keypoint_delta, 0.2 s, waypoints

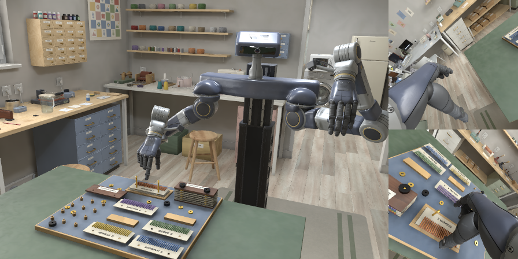R -152 549 1226, 0 100 0, -33 0 -95, 62, tips 15 -8 124, 15 96 127, 6 44 75, -10 40 66, -21 39 59. L 430 270 977, 0 100 0, 36 0 93, 96, tips 15 12 123, 21 -106 124, 4 -106 125, -13 -107 122, -28 -104 102. Base. Camera 1482, 1 29 96, 100 -3 0

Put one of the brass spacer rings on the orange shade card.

R517501483487501487511500509t500512499i500494499m500500501r500500499l500500500 L500501499500499500500499500 B501501500
